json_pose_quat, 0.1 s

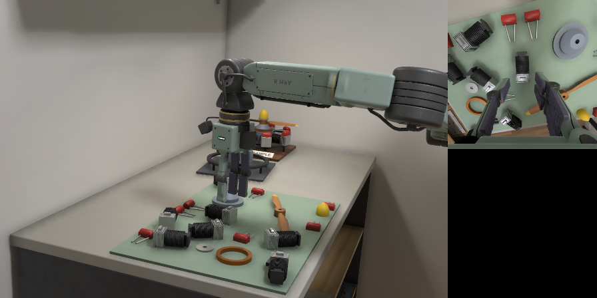R 652 262 80, 0 0 -100, -22 -98 0, 48. Base. Camera 260 1296 442, 36 -90 -24, -92 -38 5
{"arm": {"position": [0.652, 0.262, 0.080], "rotation": [0.000, 0.994, -0.110, 0.001], "gripper": 0.048}, "base": [0.000, 0.000, 0.000]}

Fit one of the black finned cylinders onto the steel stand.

{"arm": {"position": [0.652, 0.262, 0.078], "rotation": [0.000, 0.996, -0.084, 0.001]}}
